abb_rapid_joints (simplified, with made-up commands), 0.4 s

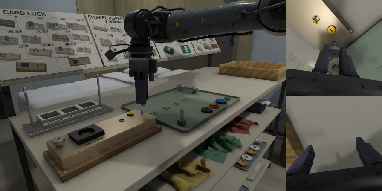R joints 76 60 -99 103 -71 -11 131, 428 -345 221, 0 0 -100, 0 100 0, 94. L joints -2 5 12 94 65 -96 139, 353 416 100, 0 0 -100, 59 -81 0, 24. Torso joints 615. Base. Camera -42 778 271, 70 -65 -29, -69 -73 -3
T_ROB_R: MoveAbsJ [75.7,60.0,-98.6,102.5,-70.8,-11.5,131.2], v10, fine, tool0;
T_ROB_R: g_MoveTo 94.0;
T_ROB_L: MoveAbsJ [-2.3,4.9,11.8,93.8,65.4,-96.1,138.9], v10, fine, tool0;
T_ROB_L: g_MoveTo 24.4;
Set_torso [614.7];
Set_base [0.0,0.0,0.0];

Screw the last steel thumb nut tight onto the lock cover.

T_ROB_L: MoveAbsJ [-0.5,2.7,14.4,91.1,66.3,-93.2,139.5], v30, fine, tool0;
T_ROB_L: g_MoveTo 16.0;
Set_base [-0.1,-0.1,0.0];
